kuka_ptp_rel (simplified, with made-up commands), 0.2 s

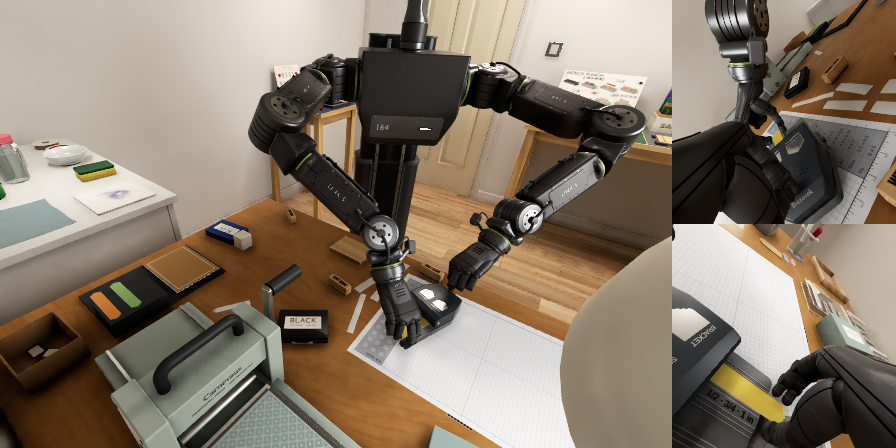R joints 83 23 -119 83 46 -34 66, 583 -53 17, 0 0 -100, 90 43 0, 24, tips 12 21 105, 20 58 105, 6 58 106, -8 34 55, -18 33 50. L joints 80 45 -114 105 53 -15 24, 487 72 48, 10 -17 -98, -51 84 -20, 0, tips 18 -37 68, 15 -38 104, 5 -37 63, -9 -34 55, -19 -32 50. Torso joints 688. Base. Camera 999 -198 520, -85 2 -53, 0 100 4

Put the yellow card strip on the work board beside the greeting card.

R: PTP_REL {A1 0.46, A2 0.17, A3 -0.50, A4 0.08, A5 1.04, A6 1.20, A7 -1.80}
R: GRIP(15.5)
R: SET_thumb({thumb_x 0.5, thumb_y 4.7, thumb_z -0.5})
R: SET_index({index_x 0.0, index_y -2.5, index_z 0.0})
R: SET_middle({middle_x 0.0, middle_y -3.2, middle_z 0.0})
L: PTP_REL {A1 5.06, A2 0.31, A3 -2.11, A4 2.53, A5 2.29, A6 -0.84, A7 1.11}
SET_torso({t1 -1.0})
